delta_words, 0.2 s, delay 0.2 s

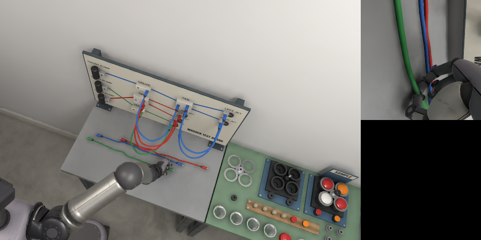R 101 1441 435, 52 84 -11, 21 0 98, 0, tips 15 32 90, 17 46 91, 6 37 54, -8 34 49. Base. Camera 1443, 10 89 44, 99 -11 0

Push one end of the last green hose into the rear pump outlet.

R left 2 up 18 near 28 tipnear 5 ccw 14 tipleft 13t500505498i500494498m500500499r500501498 B500500500
